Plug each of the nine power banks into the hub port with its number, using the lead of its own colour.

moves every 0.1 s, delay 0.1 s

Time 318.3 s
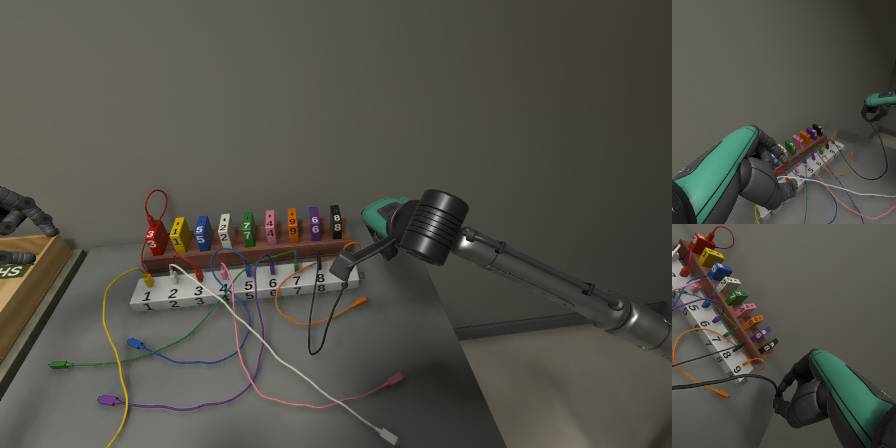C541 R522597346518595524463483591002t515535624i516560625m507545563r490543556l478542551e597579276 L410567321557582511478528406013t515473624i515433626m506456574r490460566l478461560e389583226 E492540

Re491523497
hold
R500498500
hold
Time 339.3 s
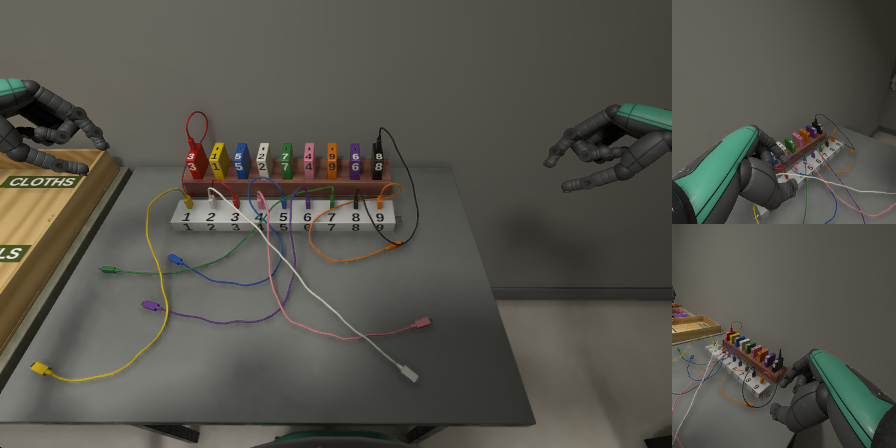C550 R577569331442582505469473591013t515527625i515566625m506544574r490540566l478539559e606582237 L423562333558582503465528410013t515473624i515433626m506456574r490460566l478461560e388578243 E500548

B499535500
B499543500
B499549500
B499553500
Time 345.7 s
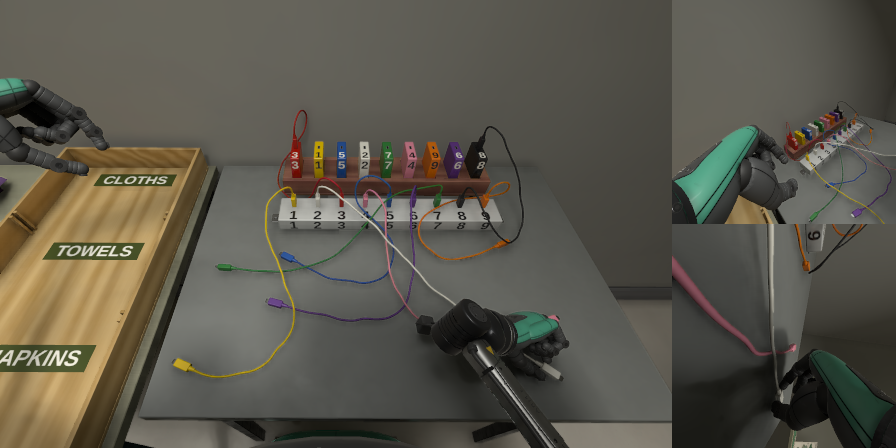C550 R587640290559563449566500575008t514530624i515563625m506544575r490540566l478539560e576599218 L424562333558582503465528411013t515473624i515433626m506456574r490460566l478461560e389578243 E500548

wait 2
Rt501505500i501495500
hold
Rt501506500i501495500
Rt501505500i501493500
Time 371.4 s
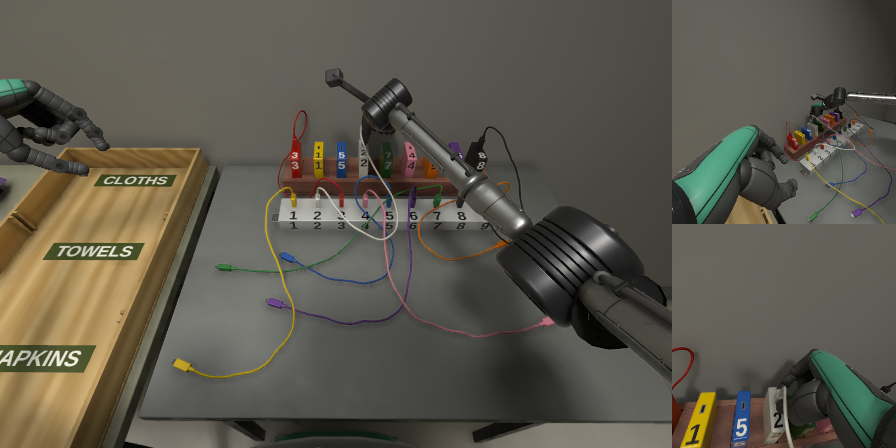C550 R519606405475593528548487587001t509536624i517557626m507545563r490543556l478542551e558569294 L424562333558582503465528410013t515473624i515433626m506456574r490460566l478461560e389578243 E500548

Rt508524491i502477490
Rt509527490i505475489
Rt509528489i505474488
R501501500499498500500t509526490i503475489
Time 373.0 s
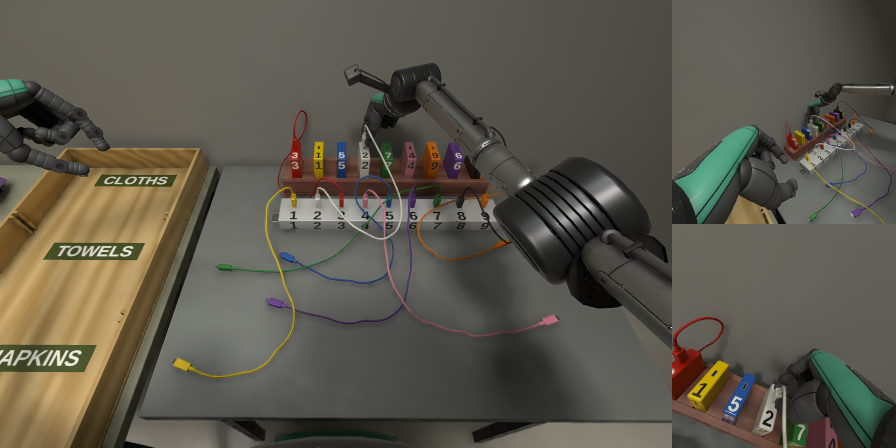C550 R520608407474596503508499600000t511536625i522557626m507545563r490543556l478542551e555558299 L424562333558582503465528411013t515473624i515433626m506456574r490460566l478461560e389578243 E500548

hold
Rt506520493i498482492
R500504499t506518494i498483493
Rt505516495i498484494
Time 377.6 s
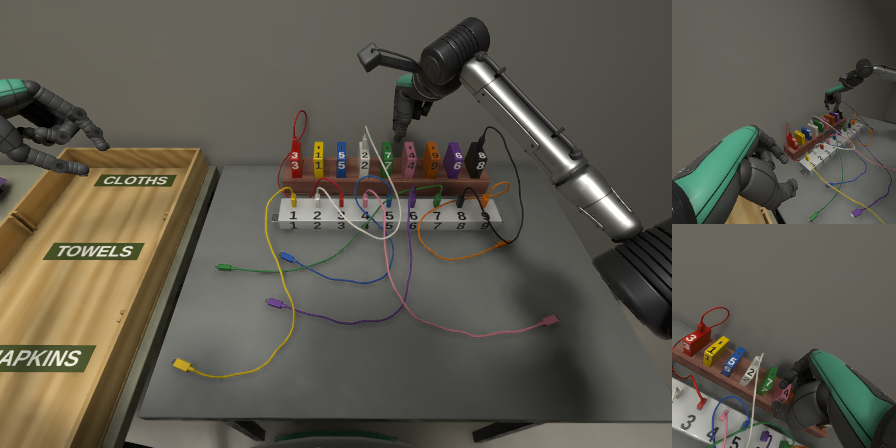C550 R533588377495600505504495600008t515530624i515564625m506543574r490540566l478539559e587569284 L424562333558582503465528410013t515473624i515433626m506456574r490460566l478461560e389578243 E500548

R527514451500495486500
R530516454500495486500e537499470
R534518457500495485500
R536519460500495485500
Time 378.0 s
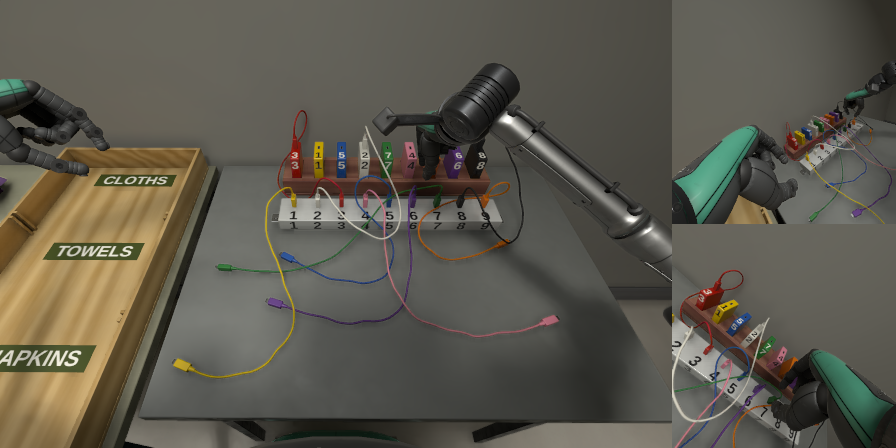C550 R543593360512599507497493600008t515530624i515564625m506543574r490540566l478539559e598570275 L423562333558582503465528411013t515473624i515433626m506456574r490460566l478461560e389578243 E500548

R538520462501495484500
R538521462501495484500
R538520462501495485500
R539520463501496485500
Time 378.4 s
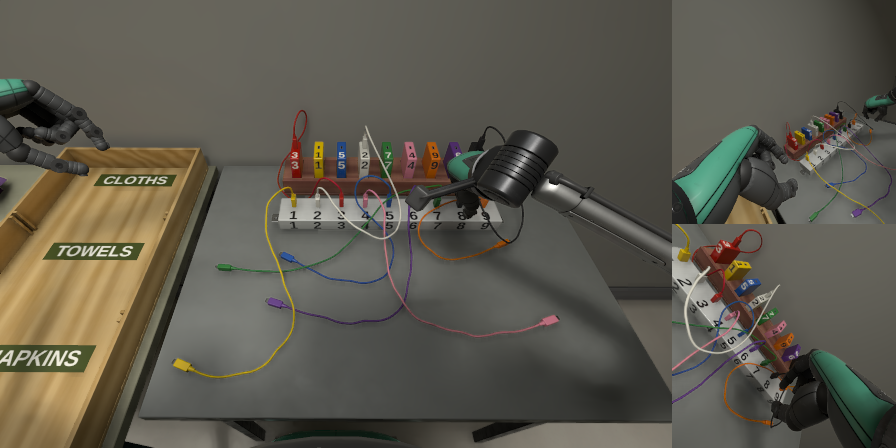C550 R561601341535593511488493599008t515530624i515564625m506543574r490540566l478539559e615563256 L423562333558582503465528410013t515473624i515433626m506456574r490460566l478461560e389578243 E500548

R539520463501496485500
R538520463501495485500
R538520463501495484500
R538522464501496484500
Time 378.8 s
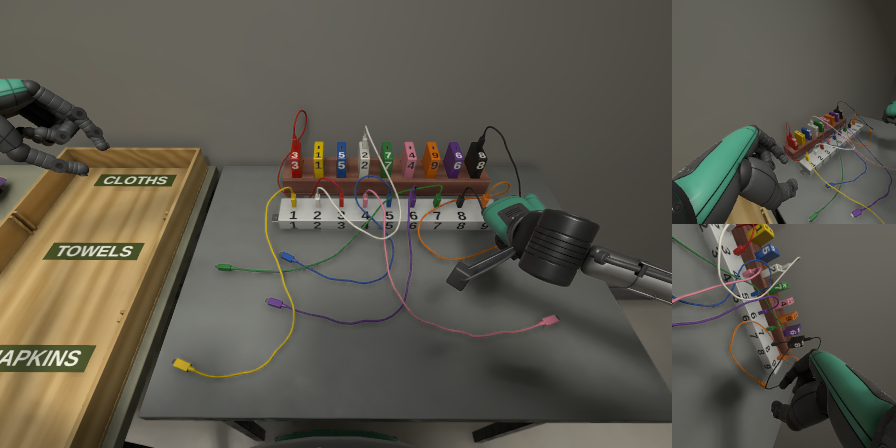C550 R577609326554583516480495598008t515530624i515564625m506543574r490540566l478539559e624551242 L423562333558582503465528410013t515473624i515433626m506456574r490460566l478461560e389578243 E500548

R535528466501496485500
R531535469501496487500
R525542475501496488500
R519545482501497490500
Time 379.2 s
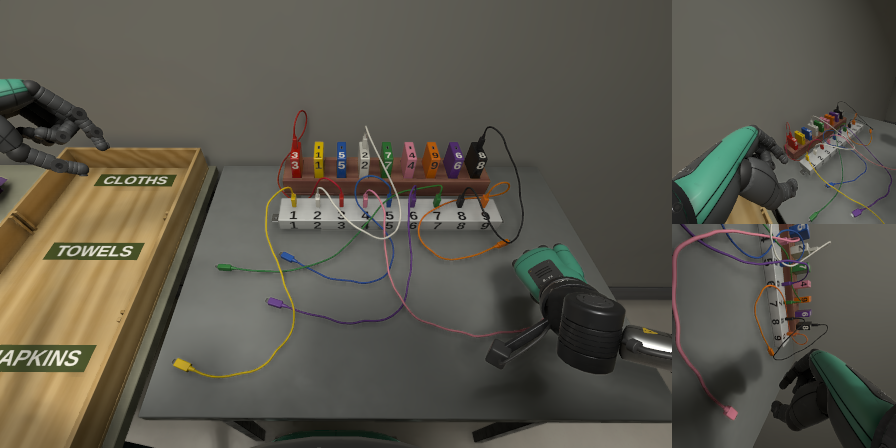C550 R590619314567571520474497597008t515530624i515564625m506543574r490540566l478539559e626545237 L423562333558582503465528410013t515473624i515433626m506456574r490460566l478461560e389578243 E500548

R511538489501498493500
R505525494500499496500
R502512498
R501505499500500499500
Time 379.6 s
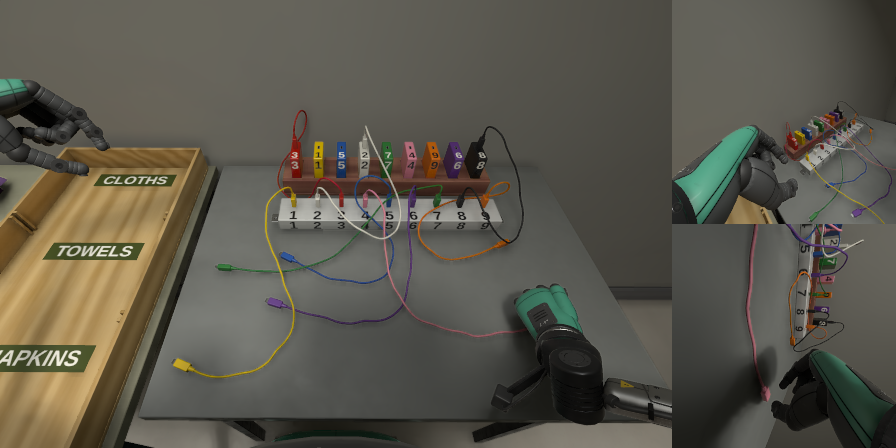C550 R596635308574563523471500596008t515530624i515564625m506543574r490540566l478539559e624553235 L423562333558582503465528410013t515473624i515433626m506456574r490460566l478461560e389578243 E500548

hold
hold
hold
R500505501
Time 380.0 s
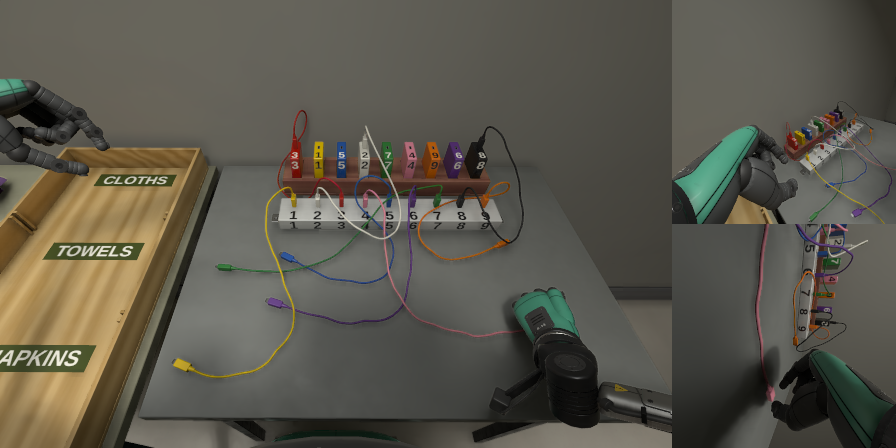C550 R596636308574563523471500596008t515530624i515564625m506543574r490540566l478539559e624553235 L423562333558582503465528410013t515473624i515433626m506456574r490460566l478461560e389578243 E500548

R500510501
R500512501
R499510500
R499507500
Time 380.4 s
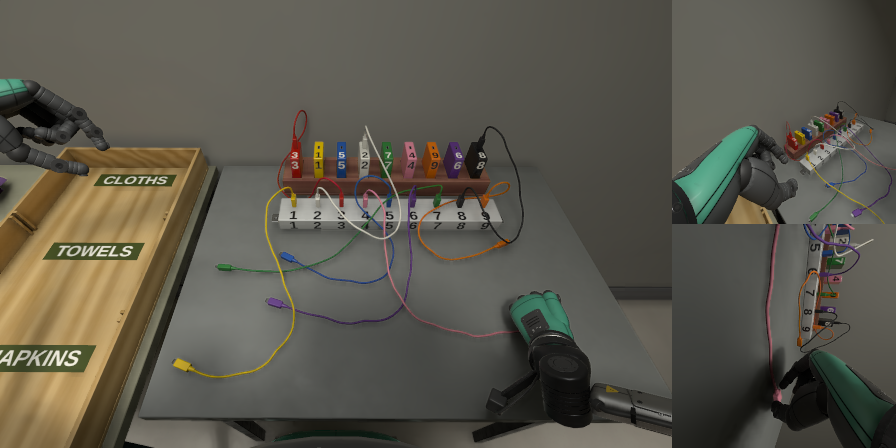C550 R596640309575563523471500596008t515530624i515564625m506543574r490540566l478539559e623556236 L423562333558582503465528410013t515473624i515433626m506456574r490460566l478461560e389578243 E500548

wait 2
Rt501500500
R500503499t501502500i500499500
Rt501505500i501497500
hold
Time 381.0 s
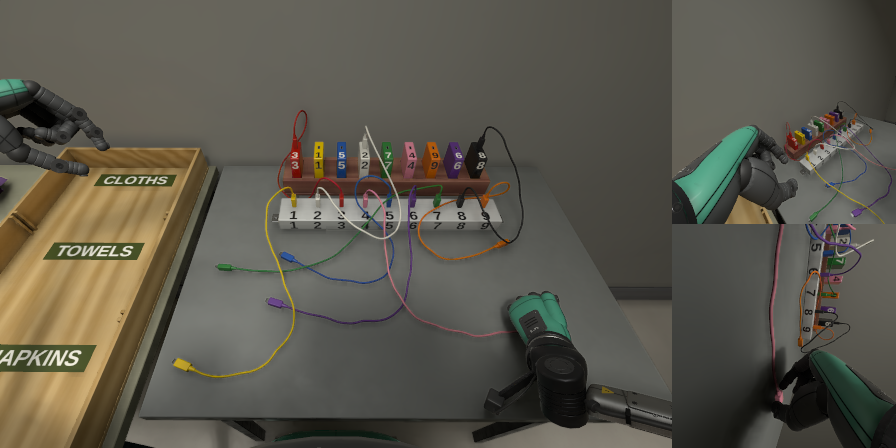C550 R596640309575562523471499596008t514530624i515563625m506543574r490540566l478539559e623557236 L424562333558582503465528411013t515473624i515433626m506456574r490460566l478461560e389578243 E500548

Rt501505500i501496500
Rt501505500i501496500
Ri501495500
Rt500501500i500498500
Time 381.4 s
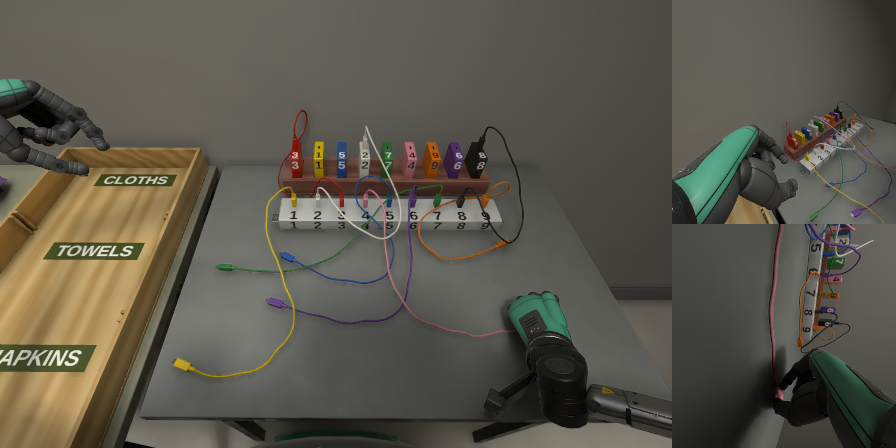C550 R596640309575562523471499596003t515535625i515562626m506543574r490540566l478539559e623557236 L424562333558582503465528410013t515473624i515433626m506456574r490460566l478461560e389578243 E500548

Rt501506498i501493498m500500499r500500499
Rt501511496i502488496m500500497r500500497l501500497
Rt502514495i503485495
Rm500500497r500500497
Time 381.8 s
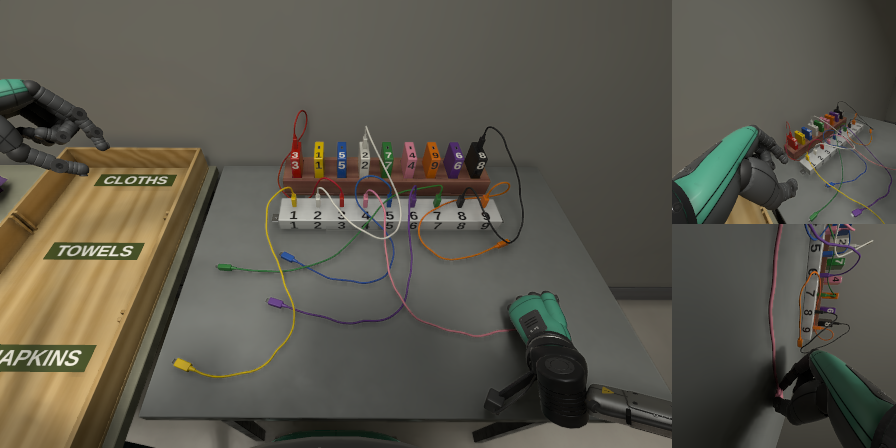C550 R596640309575562523471499596000t515537624i515562626m507543572r490540564l479539558e623557236 L424562333558582503465528410013t515473624i515433626m506456574r490460566l478461560e389578243 E500548

Ri503484495m500500497r500500497l501500498
R501503498m500500497r500500497l501501498
R501497498m500500497r500500497l500500498
R501491498t501512496m500500497r500500497l500500498
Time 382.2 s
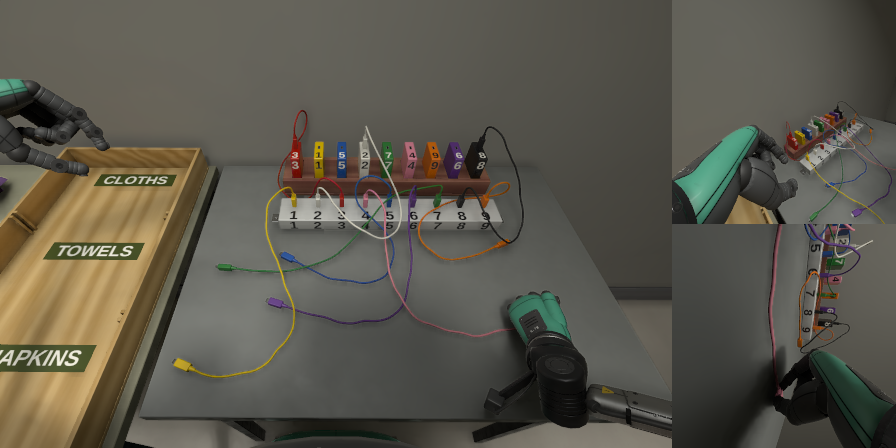C550 R596640309575562524471499596000t515538624i515562626m507544569r490540561l479540555e623557236 L424562333558582503465528410013t515473624i515433626m506456574r490460566l478461560e389578243 E500548

R500485500
R500484501t501509497i501489496m500500497r500501498l500501498
R500489500t500506499i500493498
R500495500m500501498l500501499
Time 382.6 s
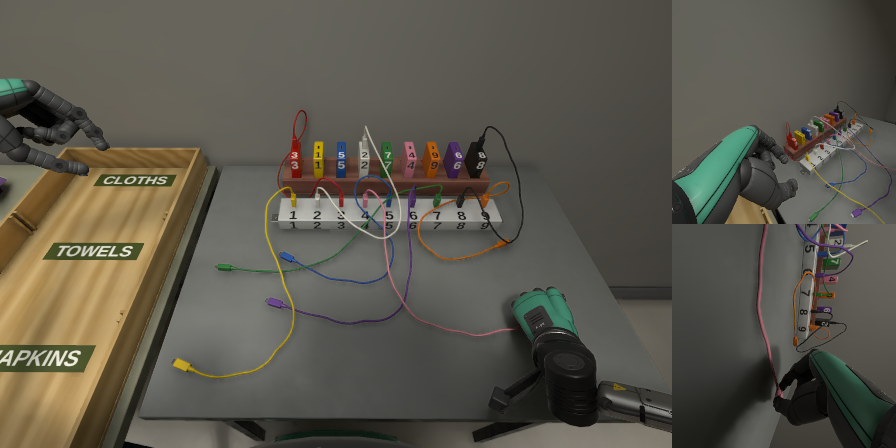C550 R596635309574563523471500596001t515536624i516560626m507544565r490540558l479540553e624552235 L423562333558582503465528410013t515473624i515433626m506456574r490460566l478461560e389578243 E500548

Rt501507498m500501500r499502500
hold
hold
R500491501t501509497i501491497
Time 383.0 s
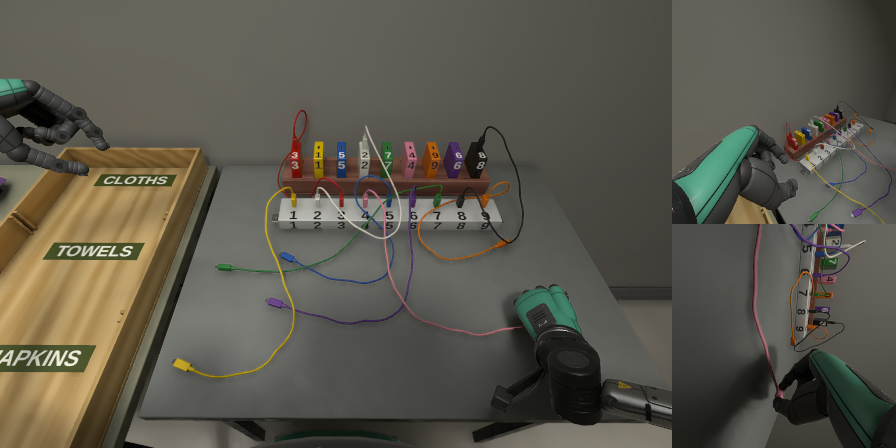C550 R596634309574563523471500596002t515536625i515561626m507545565r490542558l478541552e624552235 L423562333558582503465528410013t515473624i515433626m506456574r490460566l478461560e389578243 E500548

R498481503500500501500t502512496i502488496r500501499
R492470511500501505500m500500499l500501499
R484465521500502509500r500501498
R477465531499502513500m500500498
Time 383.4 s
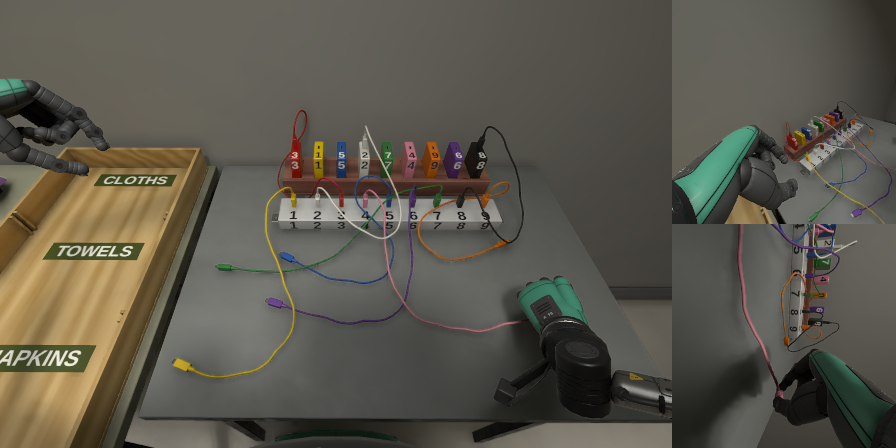C550 R594627311573565522471499596001t515536624i516560626m507545565r490543557l478541552e625548236 L423562333558582503465528410013t515473624i515433626m506456574r490460566l478461560e389578243 E500548

R473469537499502516500
R471472539500502517500e496509516
R471473539500503517500e494512520
R471473538500503517500e492515521
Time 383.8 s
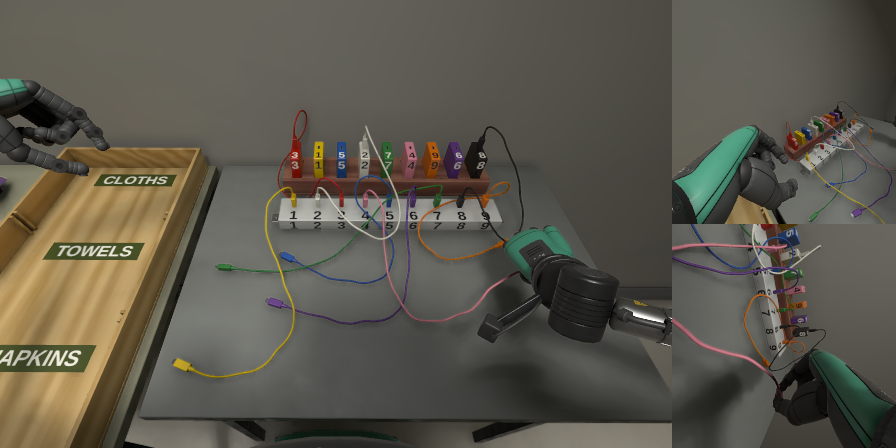C550 R584614325558579520475494597001t515536624i516560626m507545563r490543556l478542551e625549240 L424562333558582503465528410013t515473624i515433626m506456574r490460566l478461560e389578243 E500548

R472472538500502517500
R472473538500502517500
R472473539500502517500
R472473539500503516500
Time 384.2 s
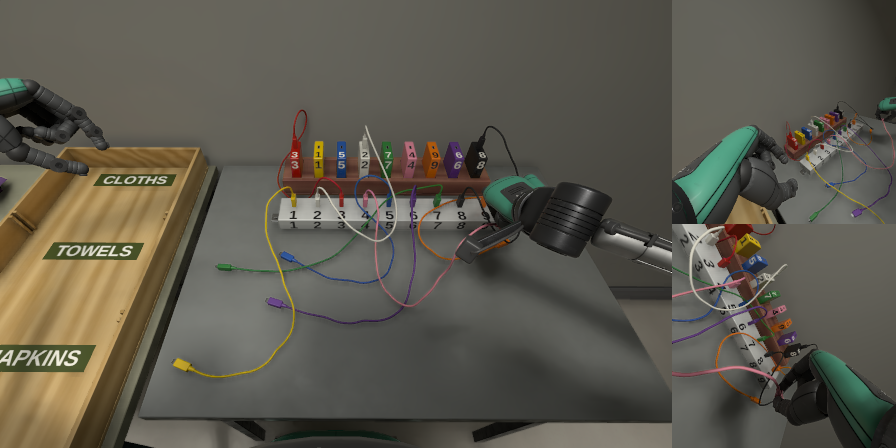C550 R571603341538591518481489597001t515536624i516560626m507545563r490543556l478542551e621555250 L424562333558582503465528410013t515473624i515433626m506456574r490460566l478461560e389578243 E500548

R472474539500503516500t501513496i502487496
R474476541500502516500t501512496i502488496
R476478543500502516500t501513496i502487496
R478482545500503516500t502516494i502484494
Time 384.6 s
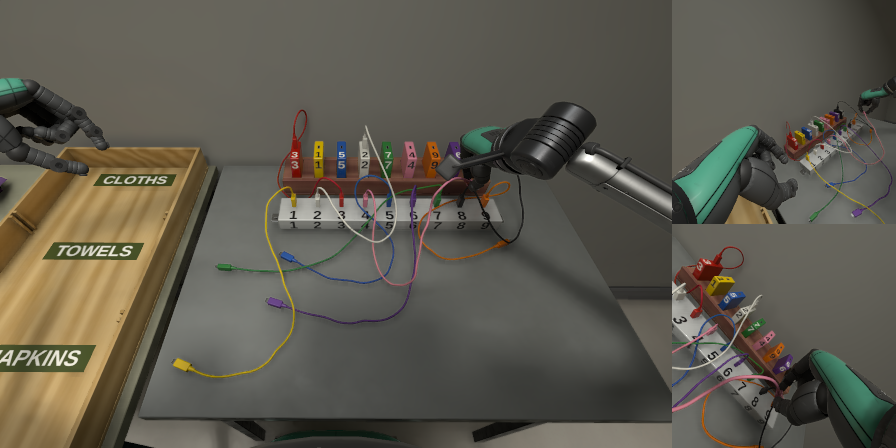C550 R558592359514598517488485598001t515536624i516560626m507545563r490543556l478542551e610563266 L424562333558582503465528410013t515473624i515433626m506456574r490460566l478461560e389578243 E500548

R480485548501503516500t503518493i503482493
R483490550501502515500t503521492i504480492e472501530
R485493552501502513500t503523491i504478490
R488496553501503513500t503525490i504475489
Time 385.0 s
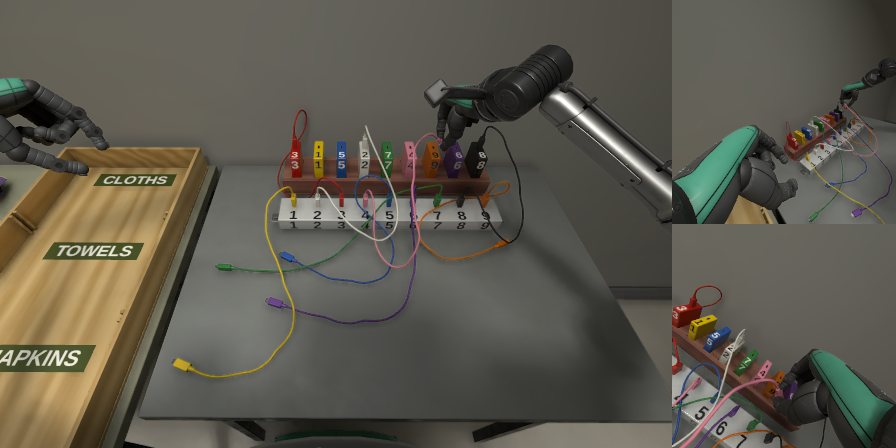C550 R549586379493598516494483598000t514537624i517560626m507545563r490543556l478542551e597564279 L423562333558582503465528410013t515473624i515433626m506456574r490460566l478461560e389578243 E500548

R489501552500503512500t504525490
R492511546501502511500
R493522537501502509500
R497533523501502505500
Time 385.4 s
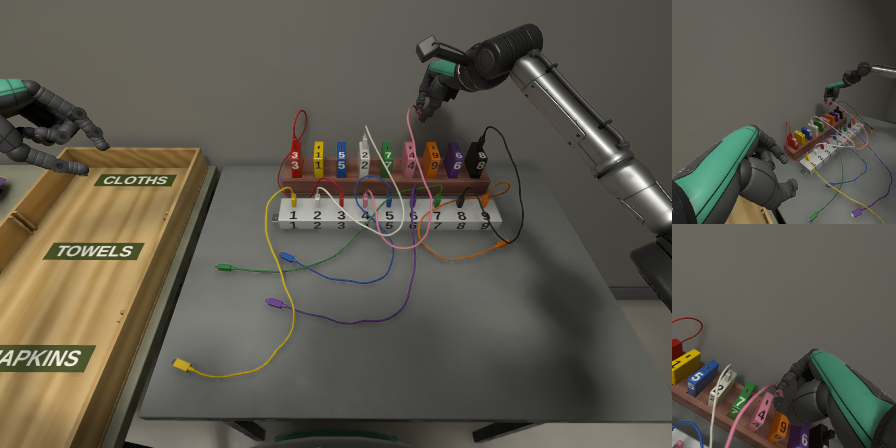C550 R545587398478596516499483599000t514537624i517559625m507545563r490543556l478542551e586563288 L424562333558582503465528410013t515473624i515433626m506456574r490460566l478461560e389578243 E500548

R500537511501501502500
R502534503t506525489
R502525500t506522491i502479491
R501513499t505514495i500486495m500501500
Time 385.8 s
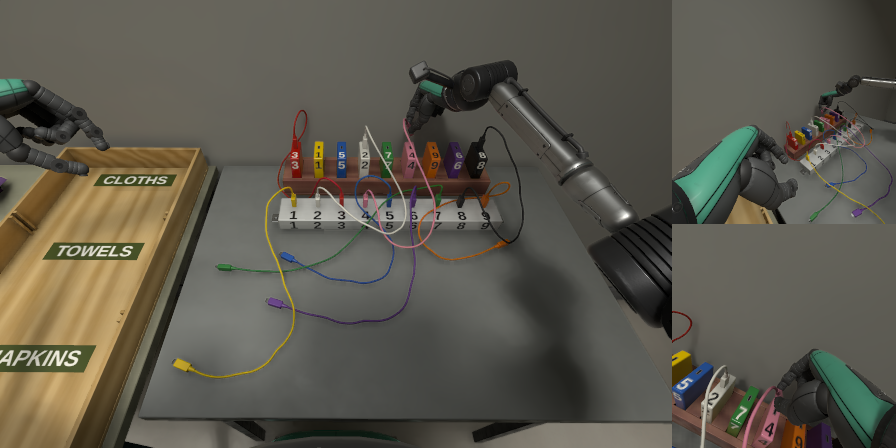C550 R543601404473595517501483599000t514537624i517559625m507545563r490543556l478542551e579566290 L423562333558582503465528410013t515473624i515433626m506456574r490460566l478461560e389578243 E500548

R501506499t505511496i501489496
hold
R501500500500500501500t502512496i502489496
R500500500
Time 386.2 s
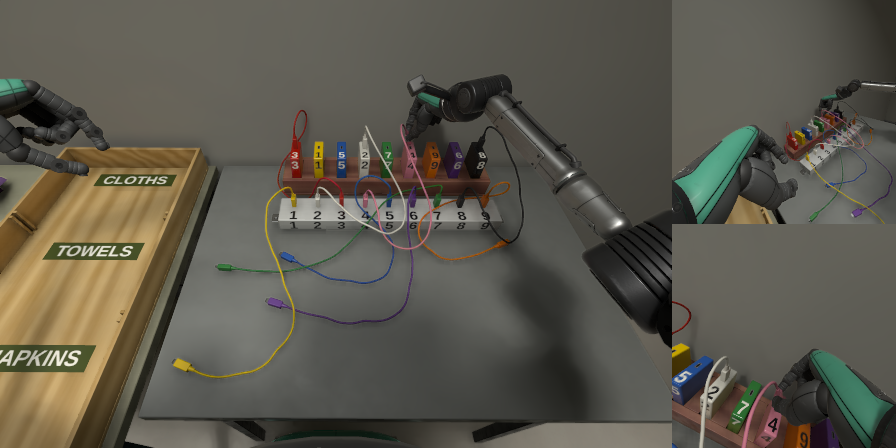C550 R543604404473595517501483598001t517536624i516560625m507545562r490543556l478542551e579566290 L424562333558582503465528410013t515473624i515433626m506456574r490460566l478461560e389578243 E500548

hold
hold
hold
hold
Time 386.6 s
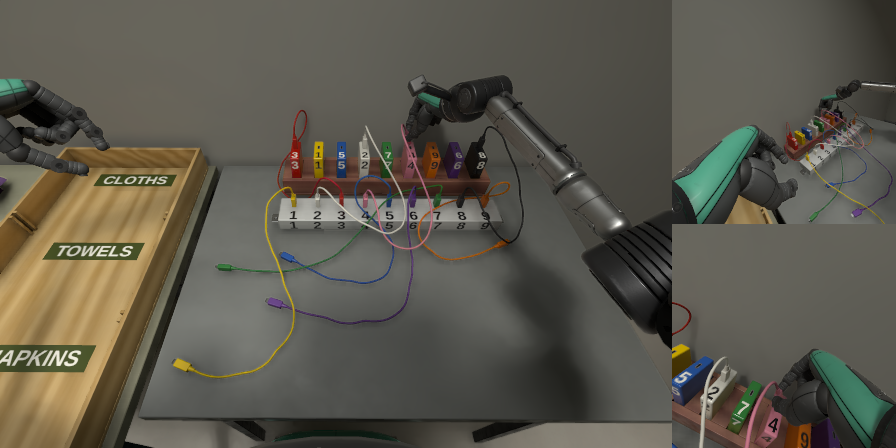C550 R543604404472595517502483598001t517536624i516560625m507545562r490543556l478542551e579566290 L424562333558582503465528410013t515473624i515433626m506456574r490460566l478461560e389578243 E500548

R501501499501498499500t500510497i501490497
R501502499502496499500t500509497i501491497
R502503499502495499500t500509498i501492498
R501503499502496499500t501508498i501493498
R501504499m500499501
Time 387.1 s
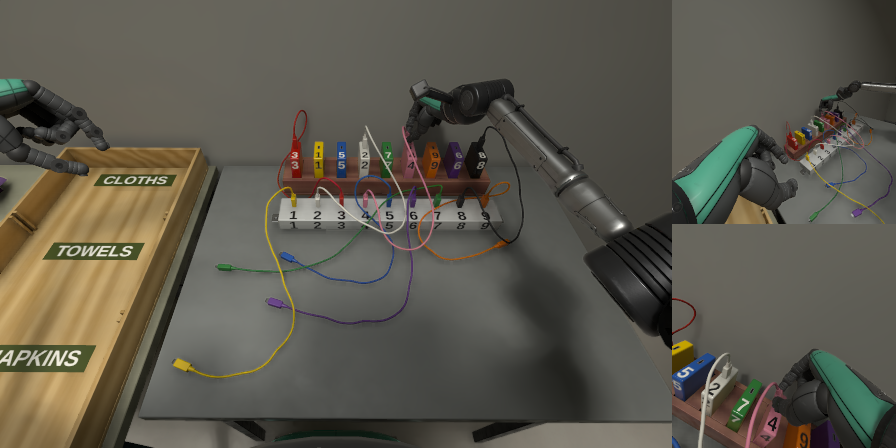C550 R544605404473595518497481598002t516536624i516560625m507545562r490543556l478542551e580567289 L423562333558582503465528410013t515473624i515433626m506456574r490460566l478461560e389578243 E500548

R500504499501499500500t501507498r500500501l501500501
R501503498500499500500m500499502
R501502497i501493498r500499501
R504501498498500500500l500499501
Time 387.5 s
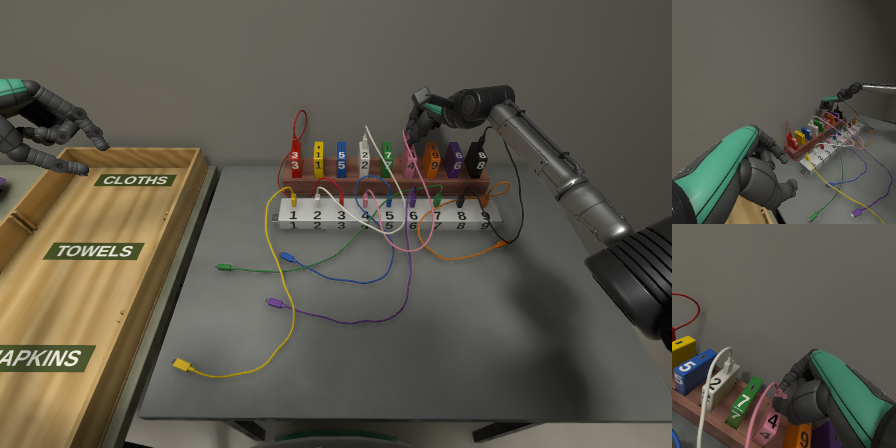C550 R544606404473594518494479598001t516536625i515560625m507544564r490543557l479542552e580568289 L424562333558582503465528410013t515473624i515433626m506456574r490460566l478461560e389578243 E500548

R506501500497501500500
R507500503495501500500
R506500504492501500500
R506499505491501500500t500507498
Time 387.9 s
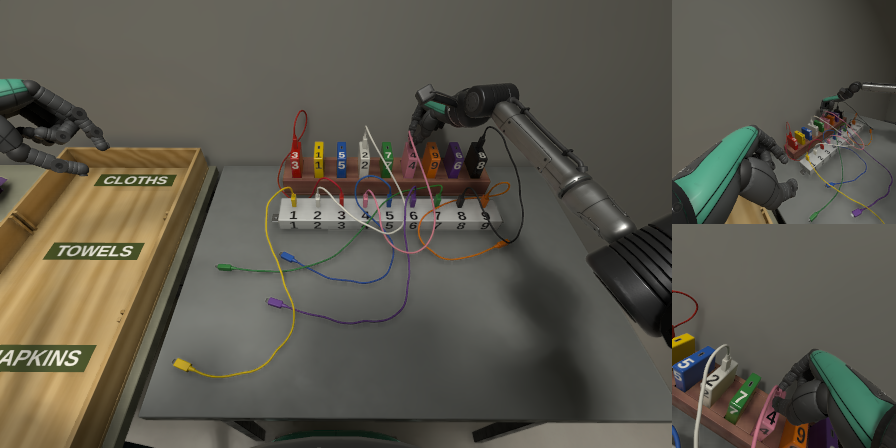C550 R546607404473595513495485599001t516536625i516560625m507544564r490542558l478541552e578565291 L424562333558582503465528411013t515473624i515433626m506456574r490460566l478461560e389578243 E500548

R506500505492501500500m500500501
R503502503495501500500
R500502502r500500501
R498502501
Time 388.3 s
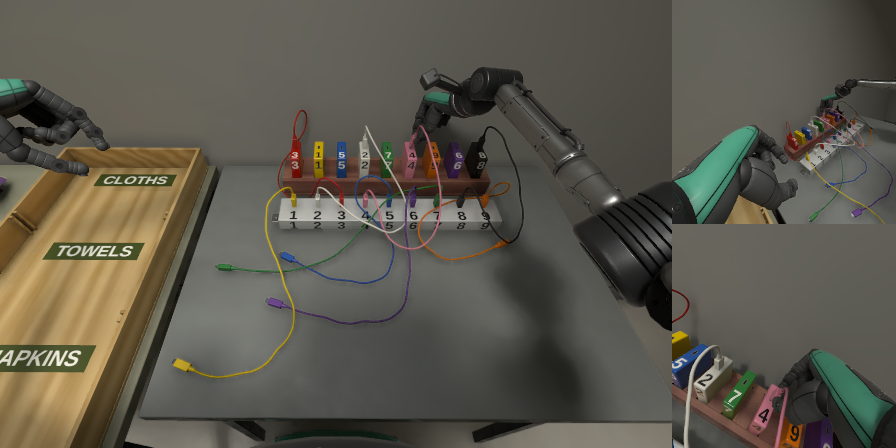C550 R548607405472596505496494600001t516536625i516560625m507544565r490542558l478541552e575561294 L424562333558582503465528410013t515473624i515433626m506456574r490460566l478461560e389578243 E500548

R498502501t500508498i501492498
Rt500510497i501491497m500501499r500501499
Rt501511497i502489497r500501498l500501499
R500502500t501513496i502488496m500501498
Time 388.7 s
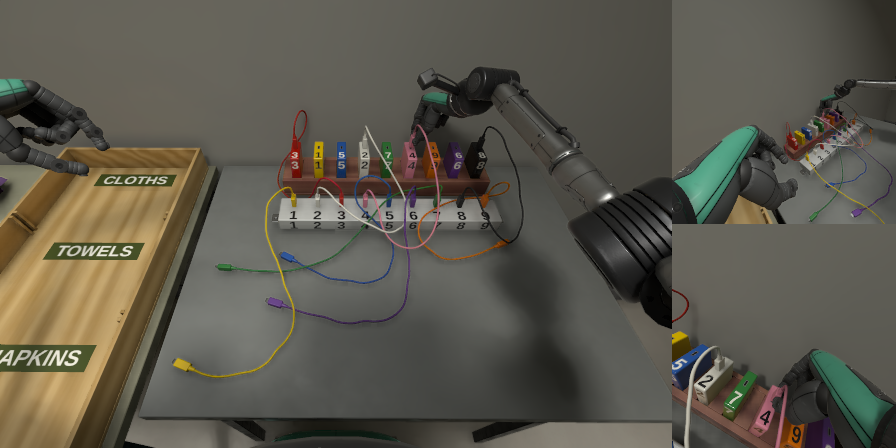C550 R547607405472596505496494600001t515536625i516560625m507545565r490543558l478541553e574560295 L424562333558582503465528410013t515473624i515433626m506456574r490460566l478461560e389578243 E500548

Rt501514495i502487496r500500498
Rt501515495i502486495
hold
Rl501500499
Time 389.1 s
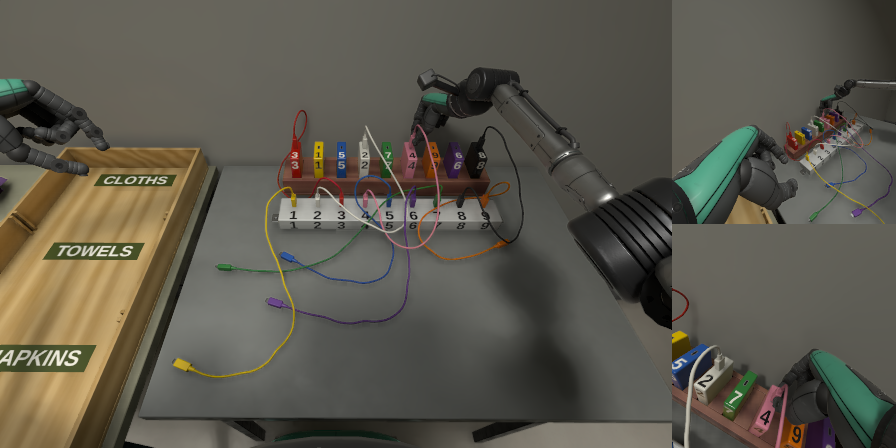C550 R547607405473596505496494600001t515536624i516560625m507545563r490543556l478542551e574560295 L423562333558582503465528410013t515473624i515433626m506456574r490460566l478461560e389578243 E500548

hold
hold
hold
hold
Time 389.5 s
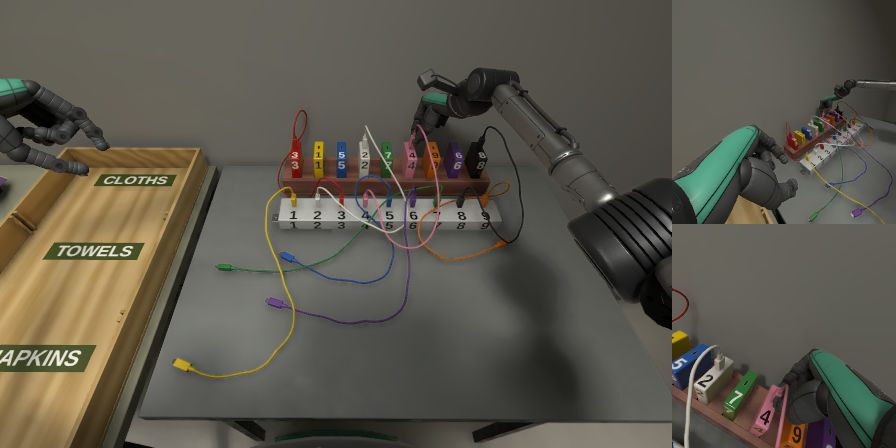C550 R547607405473596505496494600001t515536624i516560625m507545563r490543556l478542551e574560295 L424562333558582503465528410013t515473624i515433626m506456574r490460566l478461560e389578243 E500548

hold
Rt501510497i502490497
Rt500507498i501494498l500500501
Rm499499501r500500501
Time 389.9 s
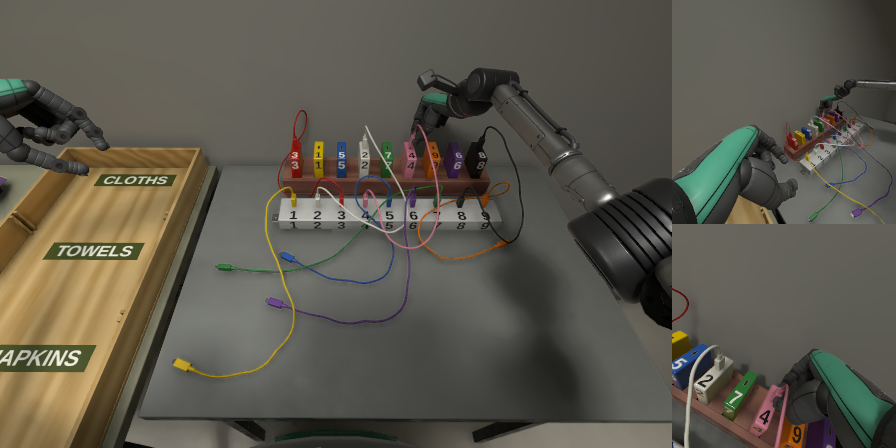C550 R547608405473596505496494600001t515536625i516560625m507545563r490543556l478542551e574561295 L424562333558582503465528410013t515473624i515433626m506456574r490460566l478461560e389578243 E500548

Rr500500502l500499502
Rm500499502
hold
hold
hold
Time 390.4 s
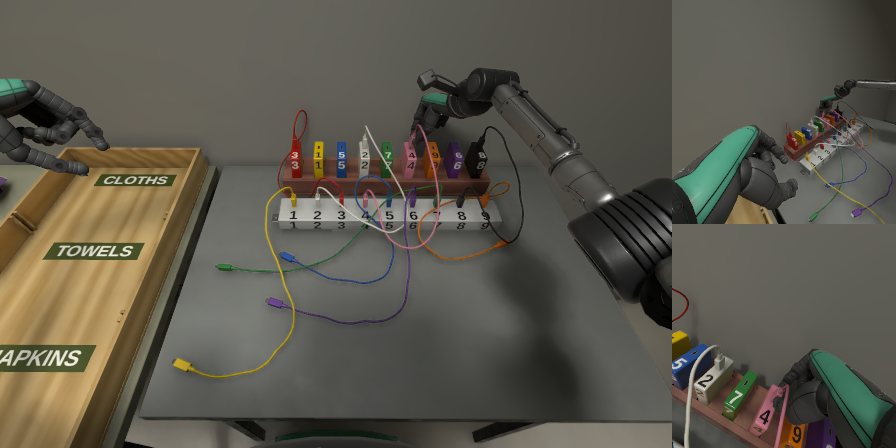C550 R547608405473596505496494600001t515536625i516561625m507544565r490543558l478541553e574561295 L424562333558582503465528410013t515473624i515433626m506456574r490460566l478461560e389578243 E500548

hold
R499502500t501508498i501491498r500499501
R499504500t501513496i502486496
R499507500t502518494i503482494m500501499r500500499l501501499
R499510500t503521492i504479492
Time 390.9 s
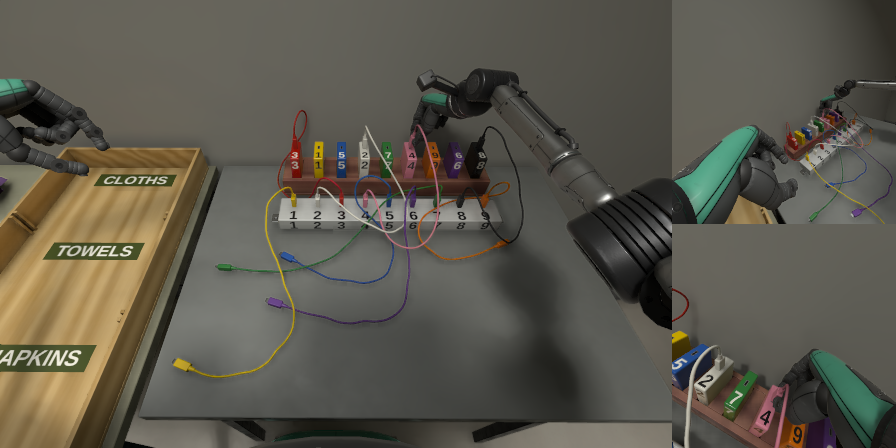C550 R547608405472596505496494600001t515536625i516560626m507544565r490542559l478541553e574561295 L424562333558582503465528411013t515473624i515433626m506456574r490460566l478461560e389578243 E500548

R499513500t503525490i504476490m500501498r500501498l500501499
R499514500t503527488i504473488l500500499
R499514500t503530486i503470485
R499514500t502533484i502468483
